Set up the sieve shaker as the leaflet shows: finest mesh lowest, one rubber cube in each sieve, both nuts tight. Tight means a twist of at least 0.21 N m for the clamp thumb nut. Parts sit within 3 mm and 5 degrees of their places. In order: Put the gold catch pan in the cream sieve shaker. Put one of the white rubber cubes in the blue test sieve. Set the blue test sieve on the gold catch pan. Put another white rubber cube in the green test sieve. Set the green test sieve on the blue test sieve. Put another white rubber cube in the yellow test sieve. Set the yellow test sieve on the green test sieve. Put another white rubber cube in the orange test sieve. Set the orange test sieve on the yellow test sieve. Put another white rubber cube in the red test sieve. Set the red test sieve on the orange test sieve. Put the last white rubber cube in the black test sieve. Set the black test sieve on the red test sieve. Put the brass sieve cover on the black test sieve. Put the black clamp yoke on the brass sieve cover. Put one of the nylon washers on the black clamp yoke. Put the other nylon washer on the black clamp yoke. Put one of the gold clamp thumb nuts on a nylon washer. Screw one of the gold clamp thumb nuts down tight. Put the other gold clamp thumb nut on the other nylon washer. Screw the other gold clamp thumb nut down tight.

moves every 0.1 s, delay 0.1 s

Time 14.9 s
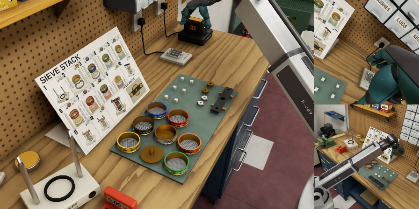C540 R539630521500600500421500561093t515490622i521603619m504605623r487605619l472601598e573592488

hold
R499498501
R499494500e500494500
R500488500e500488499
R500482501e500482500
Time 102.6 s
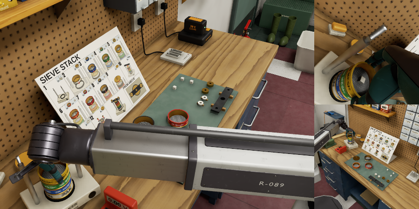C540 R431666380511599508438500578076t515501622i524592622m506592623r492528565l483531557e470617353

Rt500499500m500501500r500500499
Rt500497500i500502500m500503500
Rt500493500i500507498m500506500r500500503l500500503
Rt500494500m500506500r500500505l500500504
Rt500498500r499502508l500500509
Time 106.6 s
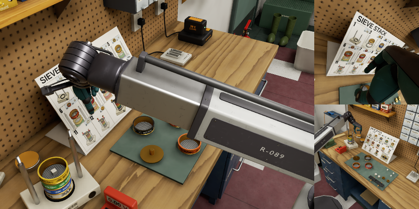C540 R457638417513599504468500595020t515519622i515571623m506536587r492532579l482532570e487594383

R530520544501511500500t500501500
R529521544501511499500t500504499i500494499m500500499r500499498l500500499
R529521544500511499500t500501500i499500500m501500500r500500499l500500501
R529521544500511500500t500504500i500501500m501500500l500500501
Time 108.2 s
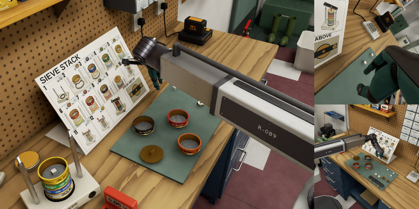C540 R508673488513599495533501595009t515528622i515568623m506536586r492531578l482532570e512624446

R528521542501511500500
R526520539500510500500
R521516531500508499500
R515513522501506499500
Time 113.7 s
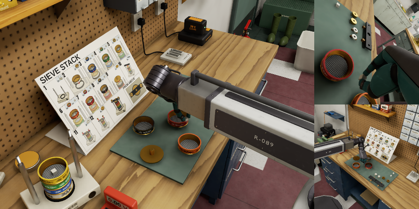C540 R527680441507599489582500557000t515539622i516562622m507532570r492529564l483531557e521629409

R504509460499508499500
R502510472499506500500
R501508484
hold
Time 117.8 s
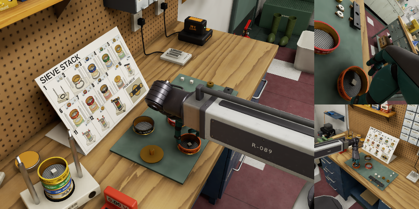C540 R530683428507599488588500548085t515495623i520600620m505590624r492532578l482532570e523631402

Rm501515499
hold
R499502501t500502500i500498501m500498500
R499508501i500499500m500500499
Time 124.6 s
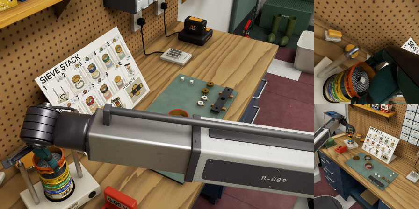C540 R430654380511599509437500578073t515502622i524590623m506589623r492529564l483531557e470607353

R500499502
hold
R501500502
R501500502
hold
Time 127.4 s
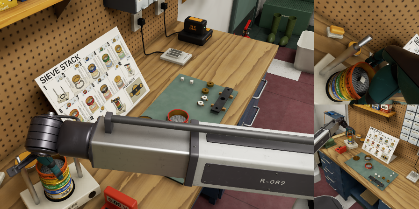C540 R431660380511599509437500578088t515495622i524598621m507597623r492529568l482531559e471612353

R500496501t500498500i500502499m500505500r499502508l499501507
R500489501r499501503l500500503
R500480502r499501503l500501502
R500474502r500501503l500501502
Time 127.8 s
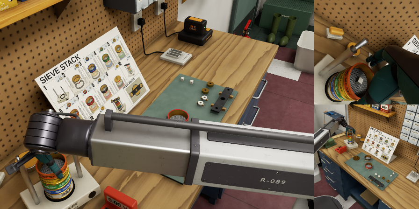C540 R431656380511599509437500578093t515492622i524601620m507602623r491531575l482532566e471608353

R500473502r500501503
R500478501l500501502
R500486501r500500501l501500503
hold
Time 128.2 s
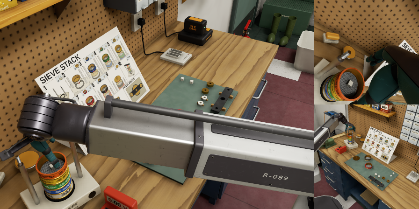C540 R431648380511599509437500578093t515492622i524601620m507602623r491532577l482533569e470602353

R500498501l500500501
Rl500500501
hold
Ri499500500m500499500
Ri497501500m499488501
Rt500499500i494502499m498460492
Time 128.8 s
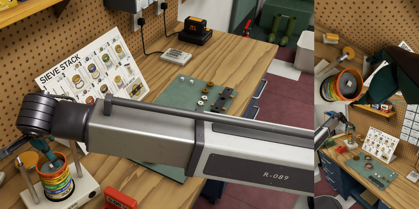C540 R431647380511599509437500578093t515492622i524601620m507602623r491531578l482532570e470600353

Rt500498500i493502499m499447480
Rm500451469
Rm503474476
Ri499500500m503488483
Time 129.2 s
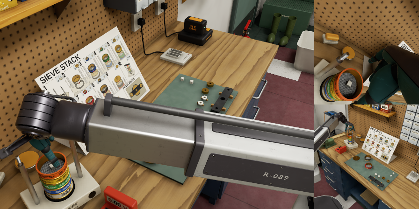C540 R431647380511599509437500578067t515490622i516603619m506541597r491531579l482532570e470600353

Rm500495492
Rm500497494
R500494502t500503500i499497501
R500483502t500507500i499494502
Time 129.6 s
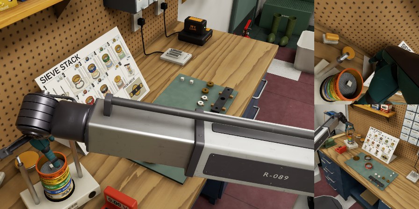C540 R431646380511599509437500578064t515491622i516603619m506537588r491531579l482532570e470600353

R502470505t500510500i500491503
R507461511t500510500i500490503
R516467521499499500500t500510499i500490502
R525483533499497500500t500511500i500490502
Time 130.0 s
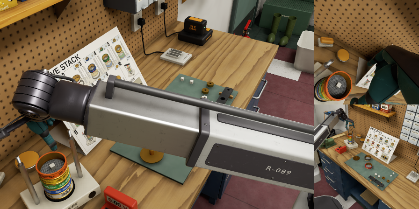C540 R434632384511599508437500578046t515503622i515591622m506536587r491531579l482532570e473588357

R532496542500496500500t500510500i500489501
R533503544500496500500t500508500i500490501
R533505544500497499500t500506500i500489500
R533507544500497499500t500505500i500489500
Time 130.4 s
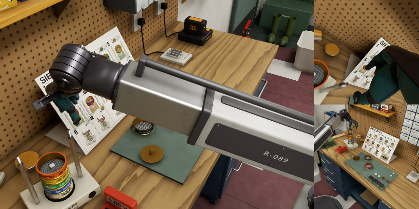C540 R446632399510599508433501574031t515512622i516580623m506536587r491531579l482532570e484588368

R533510544500497500500t500505500
R532513543501497500500t500506500i500494500
R532514543501497500500t500508500i499496500
R532516543500497500500t500508500
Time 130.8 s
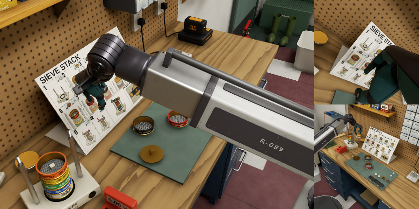C540 R461637419510599509429500571018t515520622i515569623m506536587r491531579l482532570e500593387

R532517542500497500500t500499500i500497500
R532518541500497500500t500504499i501493499m500499498r500500498l501500499
R532518541500497500500t500501500i500499500m500500499r500500499l501500500
R531518542500497500500t500502500
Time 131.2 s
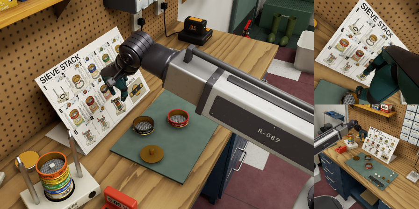C540 R475645436509599509426501567010t515525622i516564622m506536586r491532578l482532570e513599401

R531518541501497500500t501507498i501495499m500500499r500499498l500500499
R531518541501497500500t500503500i500502500m500500501r499500500l500500501
R532518542500497500500r499500500
R531518542500497500500r500500501
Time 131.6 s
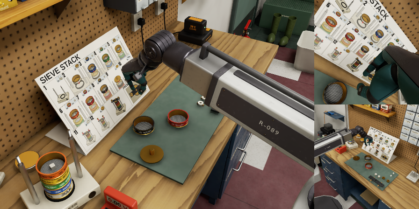C540 R488652453509599510423500563008t516528622i516565622m506536587r491531578l482532570e525606416

R531518541500497500500
R531518540
R532518541501498499500r500500499
R531519541501497499500
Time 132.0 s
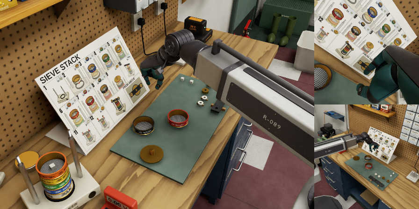C540 R502660470508599510420500561009t515528622i515567623m506536587r491531579l482532571e536612431

R531519541500496500500
R531518541500497500500
R531518541500497500500
R531519540500497500500
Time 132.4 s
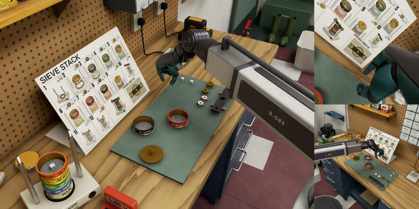C540 R515668487508599510417501556009t515528622i515567623m506536587r491531579l482532571e547618447

R531518540501497500500
R531518541501497500500
R531519541500497500500
R530519541500497499500
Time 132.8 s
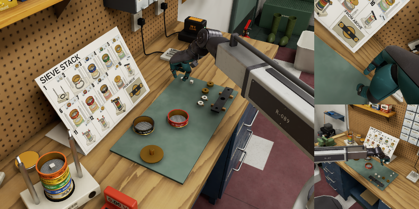C540 R529675504507599511415500552009t515528622i515567623m506536587r491531579l482532571e558625463

R530519540500497499500
R529518538501498500500
R526516533501498500500
R519513524500498500500
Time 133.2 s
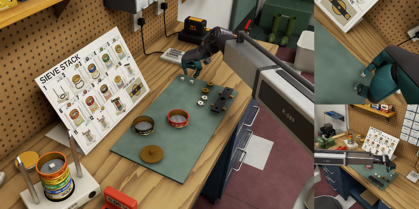C540 R540682518507599512413500549009t515528622i515567623m506536587r491531579l482532571e566630476

R510508514
R504504506
hold
hold
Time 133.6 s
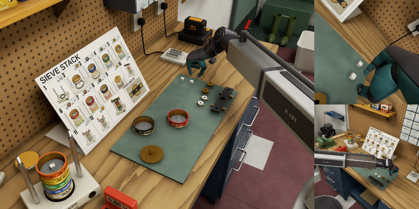C540 R544685523507599511412500548009t515528622i515567623m506536587r491531579l482532571e571633483

hold
hold
hold
R498500499
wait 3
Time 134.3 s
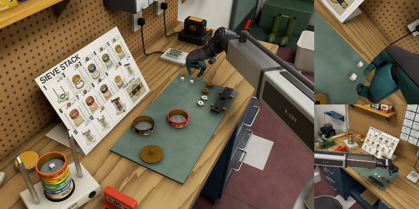C540 R544685523507599512412500548009t515528622i515567623m506536587r491531579l482532571e571633482

R494508498501502500500
R490516496501504500500
R491520496
R496517498500502500500
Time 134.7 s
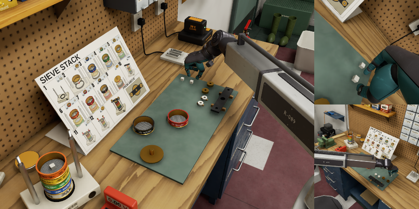C540 R541690522507599512414500551009t515528622i515567623m506536587r491531579l482532571e568638480

R498511500
hold
hold
Rt500502500i500502500
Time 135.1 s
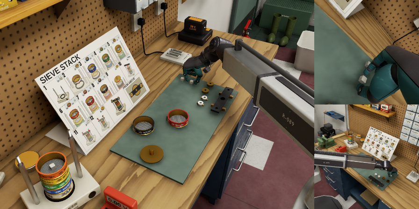C540 R541693522507599512415500552009t515528622i515567623m506536587r491531579l482532571e568640480

Rt500505500i500498500
Rt500505500i501495500
Rt500505500i501491499
Rt500505500i500497500
Ri500497500
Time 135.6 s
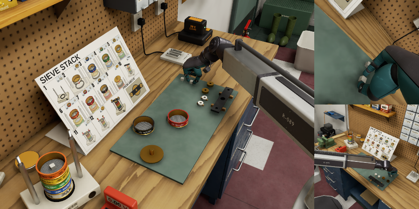C540 R541693522507599512415500552000t515534622i516561622m506536587r491531579l482532571e568640480

Rt500502499i500497499
Rt500505497i501492498m500499497r500499497l501500498
Rt500508497i501491498m500498496r500499496l502499496
Rt501508497m500498496r500499496
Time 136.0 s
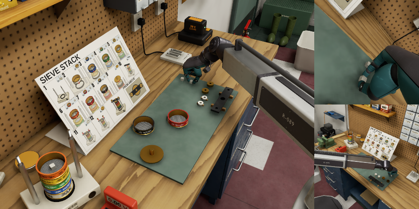C540 R541693522507599512415500552000t515535621i516559622m506536586r491531577l482532569e568640480

Rm500498496r500499496l502499496
Rt501509497i501491498m501498496r500499496l501499496
Ri501492498m501499496r500499496l501499496
R499498500m500499496r500499496l501499496
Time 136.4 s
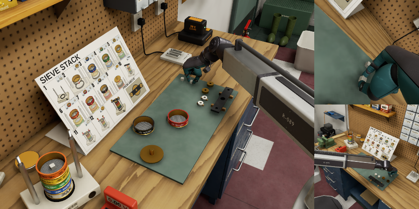C540 R541693522507599512415500552000t515535622i516558622m507533580r492530573l483530563e568640480

R499490500t501509497i501493498m500499496r500499496l501500497
R499480497500499500500m500499496r500499496
R496474486500497500500m500499496r500499496l500501498
R492474474500494499500m500499496r500499496
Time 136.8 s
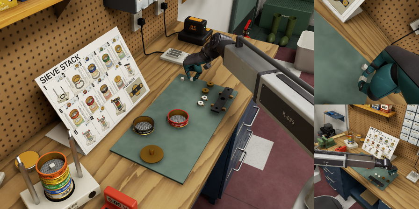C540 R540686519507599512414500550000t515535622i516558622m507532575r492528569l484530559e568634478

R489480462500491499500
R488488456500490500500m500500497r500500496l500501498
R487494452499489500500
R487498451499489500500
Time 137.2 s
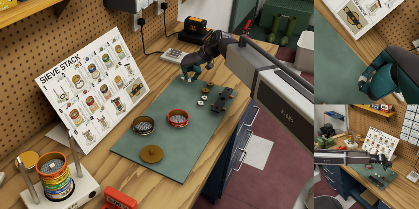C540 R535680502506599514407500538000t515535622i516558622m507532571r492528565l483531557e566629464

R487500452499489500500t502509497m500501498r500501498
R487501451499489500500
R487502451499489500500
R487503451499488500500
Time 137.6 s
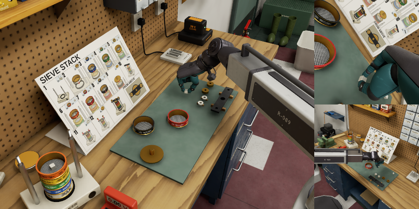C540 R530680484504599514403500525000t516535622i516558622m507532570r492529564l483531556e564628452

R487506454499489500500
R488510459499490500500
R491512469499493500500
R494511480499495500500
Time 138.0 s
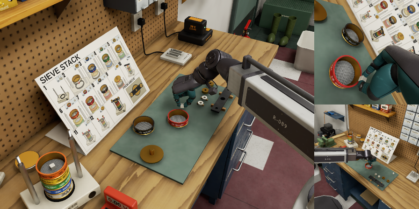C540 R525683465502599515401500510000t516535622i516558622m507532570r492529564l483531556e562630437

R498507491
hold
hold
R499500501
R498501500
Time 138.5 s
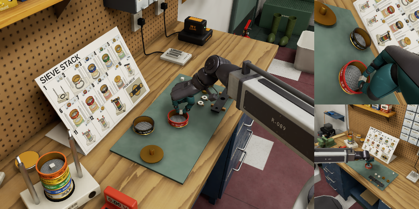C540 R524685461502599514400501507000t516535622i516558622m507532570r492529564l483531556e561632434

R494507497t501508498i501494499m500500501l501500501
R491513495499500501500t501507498i501495499m500500502l501500502
R493517496m500500503l501500503
R496517498r500501500
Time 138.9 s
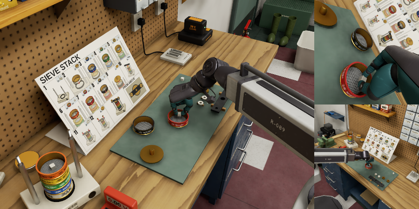C540 R522689460501599513400500507000t516535622i517558622m507532571r492529564l483531557e559636433

R499511500m500500502l500500503
Rt501505498i500497499l500500502
Rt500502500i500499500m500500499r500500499l500499500
Rt500499500i500501500m500500499l500500499
